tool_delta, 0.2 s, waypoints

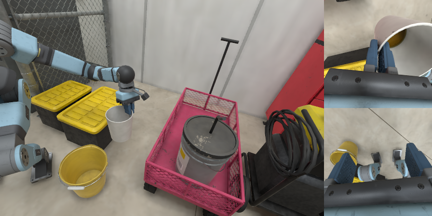R -632 444 -15, 0 100 0, -91 0 -41, 94. L -98 458 563, 12 97 -19, -68 -6 -73, 7. Camera 1177, 8 60 80, 99 -13 0

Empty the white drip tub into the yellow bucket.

R500500500 L470529528495501519493
